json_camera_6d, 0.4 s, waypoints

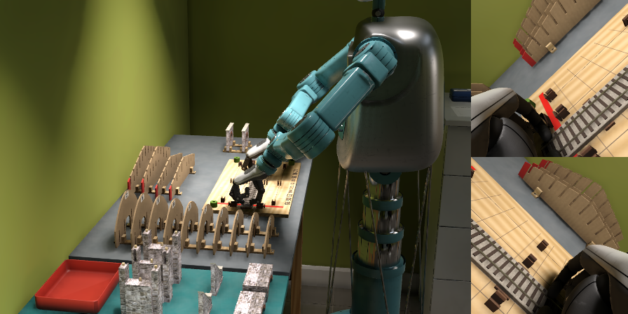R 74 69 2392, 1 95 31, -99 -3 13, 6, tips 18 32 106, 18 62 108, 6 45 63. L 33 146 2157, 0 95 31, 99 5 -15, 6, tips 18 -32 107, 18 -61 108, 6 -45 63. Base. Camera 817, 0 -95 -31
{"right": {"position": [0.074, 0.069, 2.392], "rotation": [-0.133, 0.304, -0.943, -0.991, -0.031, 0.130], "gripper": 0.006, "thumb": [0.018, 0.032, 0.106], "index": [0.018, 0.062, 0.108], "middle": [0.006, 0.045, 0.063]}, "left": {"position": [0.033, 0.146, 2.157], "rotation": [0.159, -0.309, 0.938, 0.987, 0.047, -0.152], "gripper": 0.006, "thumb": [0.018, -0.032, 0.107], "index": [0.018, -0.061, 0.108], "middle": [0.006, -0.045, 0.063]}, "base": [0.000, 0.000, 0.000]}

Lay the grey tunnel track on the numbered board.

{"right": {"position": [0.075, 0.070, 2.392], "rotation": [-0.132, 0.312, -0.941, -0.991, -0.040, 0.126], "gripper": 0.009, "thumb": [0.018, 0.030, 0.106], "index": [0.018, 0.064, 0.107], "middle": [0.006, 0.045, 0.063]}, "left": {"position": [0.034, 0.147, 2.157], "rotation": [0.159, -0.314, 0.936, 0.987, 0.054, -0.149], "gripper": 0.010, "thumb": [0.018, -0.029, 0.107], "index": [0.018, -0.063, 0.107], "middle": [0.006, -0.045, 0.063]}, "base": [-0.001, 0.000, 0.000]}
